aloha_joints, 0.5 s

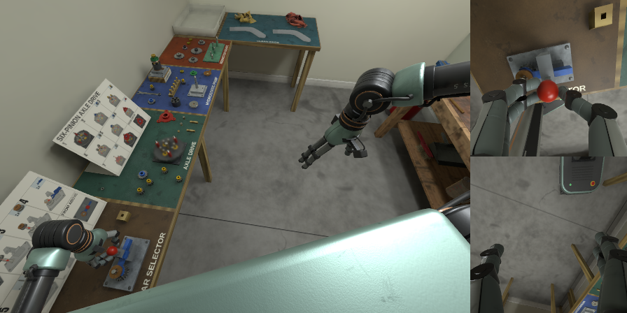R joints -23 118 129 -84 55 133, 367 -365 397, 0 0 -100, 0 100 0, 126, tips 0 -75 146, 12 74 147, -12 74 147. L joints -19 33 112 31 -90 154, 325 364 157, 0 0 -100, 79 -61 0, 23, tips 0 21 145, 12 -20 146, -12 -20 146. Torso joints 935. Base. Camera 121 -18 884, 54 -14 -83, -25 -97 0
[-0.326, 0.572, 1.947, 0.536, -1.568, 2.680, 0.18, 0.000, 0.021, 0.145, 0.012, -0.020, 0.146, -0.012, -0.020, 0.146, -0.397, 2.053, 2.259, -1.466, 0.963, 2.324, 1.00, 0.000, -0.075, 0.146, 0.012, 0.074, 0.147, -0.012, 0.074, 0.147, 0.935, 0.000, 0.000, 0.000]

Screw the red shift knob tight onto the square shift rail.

[-0.335, 0.578, 1.952, 0.544, -1.561, 1.573, 0.07, 0.000, 0.010, 0.141, 0.012, -0.012, 0.144, -0.012, -0.011, 0.143, -0.396, 2.051, 2.259, -1.468, 0.965, 2.324, 1.00, 0.000, -0.075, 0.146, 0.012, 0.074, 0.147, -0.012, 0.074, 0.147, 0.935, 0.000, 0.000, 0.000]
